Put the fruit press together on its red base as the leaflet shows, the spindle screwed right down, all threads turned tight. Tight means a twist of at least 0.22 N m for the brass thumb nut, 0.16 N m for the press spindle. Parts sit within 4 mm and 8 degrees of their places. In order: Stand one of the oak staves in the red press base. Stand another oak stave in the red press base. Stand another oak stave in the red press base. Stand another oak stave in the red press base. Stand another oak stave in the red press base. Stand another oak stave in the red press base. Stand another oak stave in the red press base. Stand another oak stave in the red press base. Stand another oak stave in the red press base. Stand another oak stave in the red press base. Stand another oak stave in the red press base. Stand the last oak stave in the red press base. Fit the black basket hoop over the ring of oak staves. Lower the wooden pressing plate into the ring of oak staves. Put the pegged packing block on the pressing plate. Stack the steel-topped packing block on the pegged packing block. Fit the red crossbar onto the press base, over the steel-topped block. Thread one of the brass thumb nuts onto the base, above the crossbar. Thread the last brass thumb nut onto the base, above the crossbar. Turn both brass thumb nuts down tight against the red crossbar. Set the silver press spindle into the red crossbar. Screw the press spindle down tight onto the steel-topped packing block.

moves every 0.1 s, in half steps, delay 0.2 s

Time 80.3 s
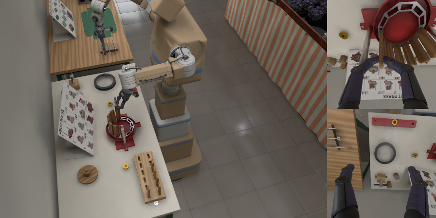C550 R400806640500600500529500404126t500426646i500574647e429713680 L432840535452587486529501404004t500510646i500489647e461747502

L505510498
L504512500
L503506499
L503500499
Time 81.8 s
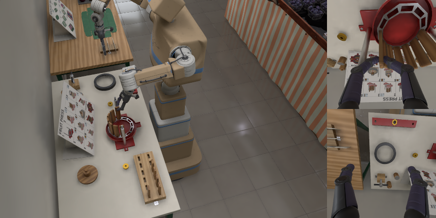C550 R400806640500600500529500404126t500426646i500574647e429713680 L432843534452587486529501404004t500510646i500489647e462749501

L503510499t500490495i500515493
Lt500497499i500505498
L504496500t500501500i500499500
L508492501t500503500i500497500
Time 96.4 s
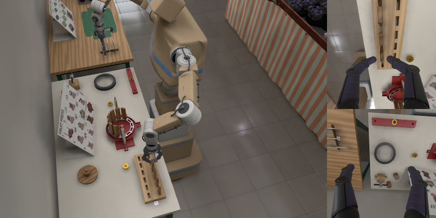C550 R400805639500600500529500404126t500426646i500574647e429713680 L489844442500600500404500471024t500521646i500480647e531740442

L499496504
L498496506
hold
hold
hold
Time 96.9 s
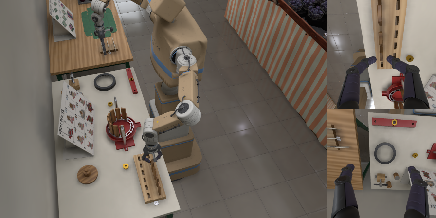C550 R400805639500600500529500404126t500426646i500574647e429713680 L489844443500600500404500471024t500521646i500480647e531740442

L503518503
L502538505499502502500t500495500i500505500
L502538505
L501524503t500495500i500505500
L501512503t500495500i500505500
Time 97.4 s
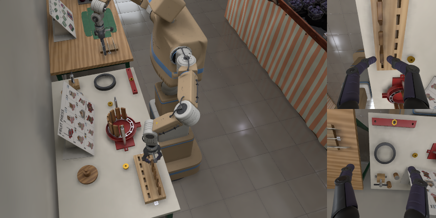C550 R400805639500600500529500404126t500426646i500574647e429713680 L489848443500600500404500472022t500520646i500481647e529741442

L501504503t500495500i500505500
Lt500495500i500505500
L502498501t500495500i500505500
L502500501t500497499i500505498
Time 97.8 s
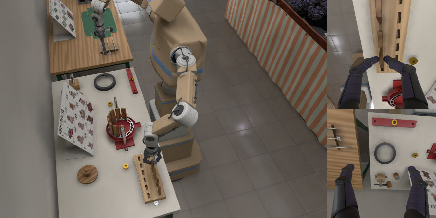C550 R400805639500600500529500404126t500426646i500574647e429713680 L488852443500600500404500472009t500513646i500487647e527743443

L502498501t500493496i500513494
L501484503t500489494i500519490
L501466503t500488494
L501444503t500487494i500519491
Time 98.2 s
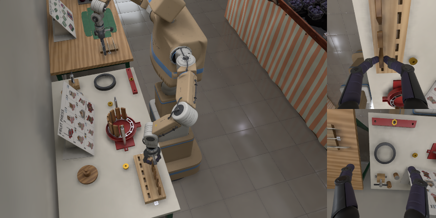C550 R400805639500600500529500404126t500426646i500574647e429713680 L489852443500600500404500472005t500511646i500489647e527743443

L501432509500498500500
L491448540500494500500
L481476572501488498500
L473490594501486498500
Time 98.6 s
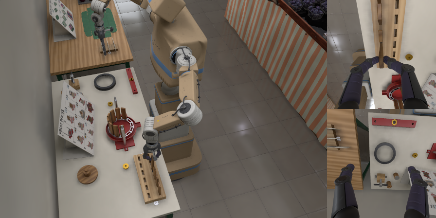C550 R400805639500600500529500404126t500426646i500574647e429713680 L488843444499600500404499472005t500511646i500490646e532740442

L470494602500484500500
L470494606500484500500
L470492608500482500500
L472492607500482500500
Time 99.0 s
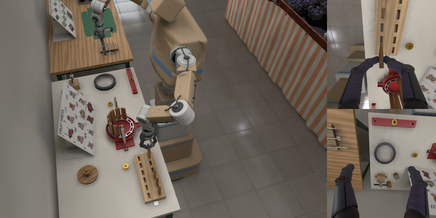C550 R400805639500600500529500404126t500426646i500574647e429713680 L482840464500600499408499461005t500511646i500490646e524740443

L470492606502482501500
L472494603503484499500
L471494605503484499500
L469494604500482500500e398508566
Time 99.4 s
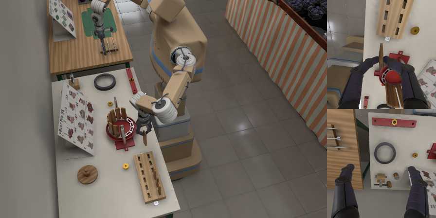C550 R400805639500600500529500404126t500426646i500574647e429713680 L476839483500600499412499452004t500511646i500490646e505742447

L467492605500482500500e401502574
L458492600502482501500e411494582
L449492596502482501500e420490587
L438492584502484501500e433490586
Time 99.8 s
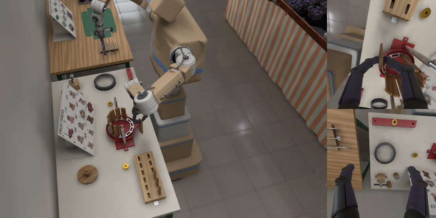C550 R400805639500600500529500404126t500426646i500574647e429713680 L468838507500600500420500440004t500511646i500490646e484744460

L432494577502484501500e445496582
L433494569502484501500
L445498554499488502500
L466510532499492502500
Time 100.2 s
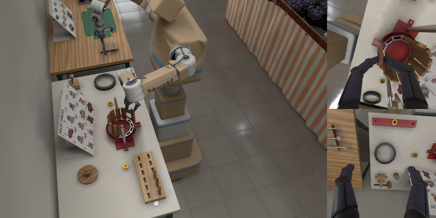C550 R400806640500600500529500404126t500426646i500574647e429713680 L454837525500600500428500431004t500511646i500490646e469742478

L489520511
L500516500
hold
hold
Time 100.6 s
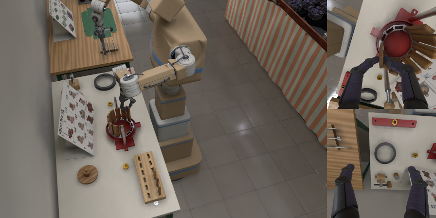C550 R400806640500600500529500404126t500426646i500574647e429713680 L448840531500600499431500428004t500511646i500490646e465744487

hold
hold
hold
L503498497
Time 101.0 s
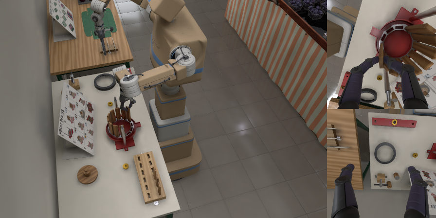C550 R400805640500600500529500404126t500426646i500574647e429713680 L448840531500600500431500428004t500511646i500490646e465745488

L504498495
L506498496
hold
hold
hold
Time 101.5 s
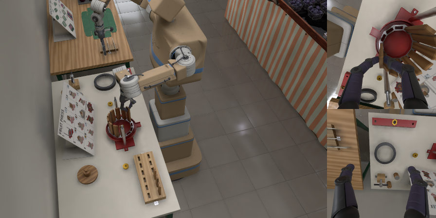C550 R400806640500600500529500404126t500426646i500574647e429713680 L448840530500600500431500428004t500511646i500490646e465745487

L501500498503500499500
L499502497
L501506498
L503510499
L503512499
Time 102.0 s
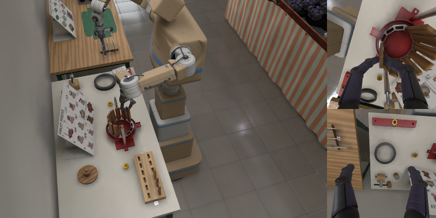C550 R400806640500600500529500404126t500426646i500574647e429713680 L448841530500600501431501428004t500511646i500490646e466745487

L503510499
L504506500
hold
hold
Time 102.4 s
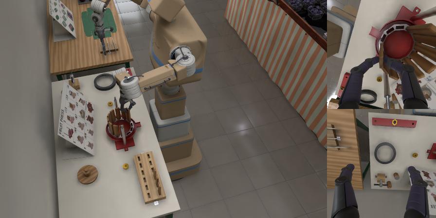C550 R400806640500600500529500404126t500426646i500574647e429713680 L447843530501600501431501428004t500511646i500490646e466747487

hold
L503506499
L503516499
L503516497
L503510499t500490496i500514494
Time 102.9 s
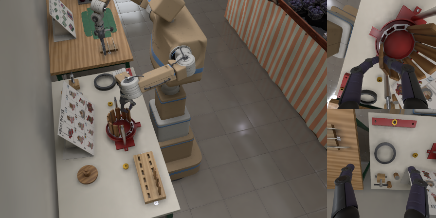C550 R400805640500600500529500404126t500426646i500574647e429713680 L448844530501600501431501428004t500511646i500490646e466748487

L503502499t500497499i500505498
L503496499t500501500i500499500
L503490499t500503500i500497500
L503486499t500505500i500495500
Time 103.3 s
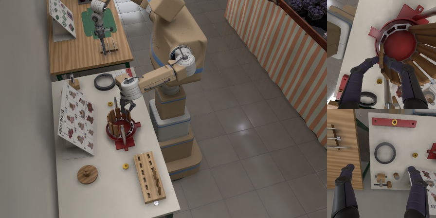C550 R400806640500600500529500404126t500426646i500574647e429713680 L447847530501600501431501428005t500511646i500489646e466750488

L503474499t500509500i500492500
L508464495t500507500
L524466475500504500500i500496500
L546478453500508500500
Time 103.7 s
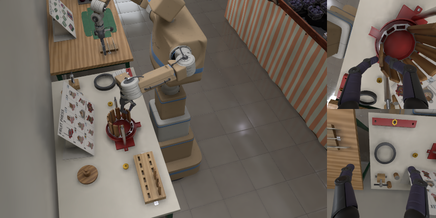C550 R400806640500600500529500404126t500426646i500574647e429713680 L447844530500600501431501428017t500517646i500484646e466748487

L564490434500512500500
L572498423500514500500
L571502416500516500500e555490423
L563502413498514499500
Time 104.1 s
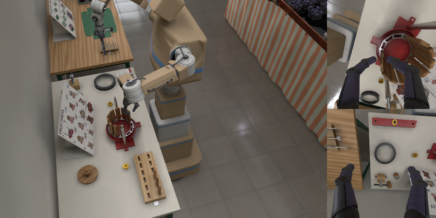C550 R400806640500600500529500404126t500426646i500574647e429713680 L453840524500600501428501430024t500521646i500480647e470745477

L554502407498514499500
L548504403500516500500
L540504400500516500500
L537502398500514500500
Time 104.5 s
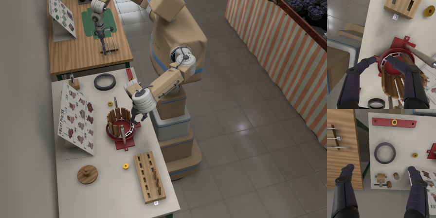C550 R400805640500600500529500404126t500426646i500574647e429713680 L469840504500600500420500439024t500521646i500480647e484743460

L533502395498514499500
L533502395498516499500
L533502397498516499500
L533502397500516500500e576490480
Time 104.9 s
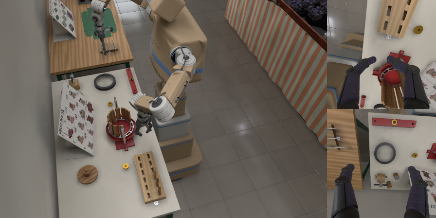C550 R400805639500600500529500404126t500426646i500574647e429713680 L476842483500600501414500448024t500521646i500480647e505742448

L532504399500514500500e570494486
L532502399499514502500e563502492
L533502397497516501500
L531502403498516499500
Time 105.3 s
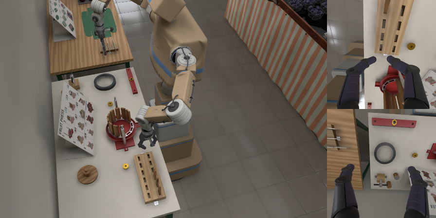C550 R400805639500600500529500404126t500426646i500574647e429713680 L483843461500600501409501458024t500521646i500480647e522740443

L529502413498514499500
L524500426497512501500
L519498445497508501500
L514498464498506499500
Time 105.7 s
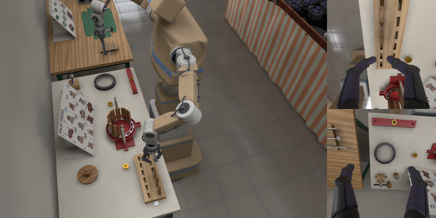C550 R400805639500600500529500404126t500426646i500574647e429713680 L489844440500600501405500468024t500521646i500480647e532740442

L508498484
hold
L501496503
hold
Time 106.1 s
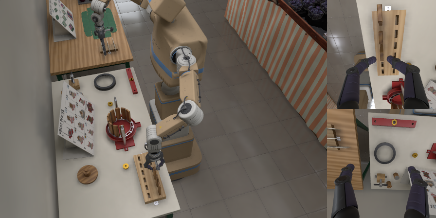C550 R400805639500600500529500404126t500426646i500574647e428713680 L492844431500600500404500472024t500521646i500480647e533740442

hold
hold
L500496504
L498496506
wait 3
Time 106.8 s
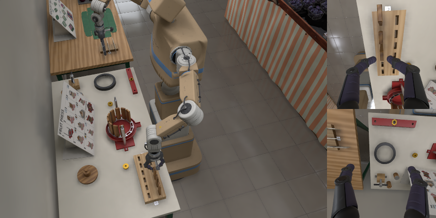C550 R400805639500600500529500404126t500426646i500574647e428713680 L492844431500600500404500472024t500521646i500480647e533740442

L503518503
L505538504t500495500i500505500
L504538501
L501526503t500495500i500505500
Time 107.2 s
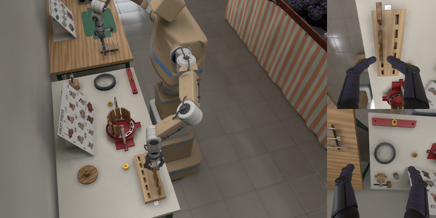C550 R400805639500600500529500404126t500426646i500574647e429713680 L492846432500600500404500472024t500521646i500480647e532741442

L501512503t500495500i500505500
Lt500495500i500505500
Lt500495500i500505500
L503498503t500495500i500505500
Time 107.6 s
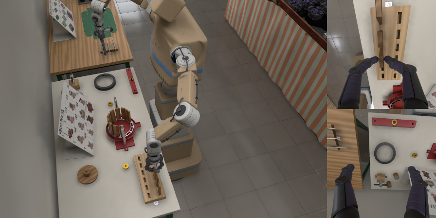C550 R400805639500600500529500404126t500426646i500574647e429713680 L492852432500600500404500472011t500514646i500486647e529743443

L501500503t500498499i500505498
L501498503t500493496i500512494
L502484501t500489494i500519490
L502464501t500488494
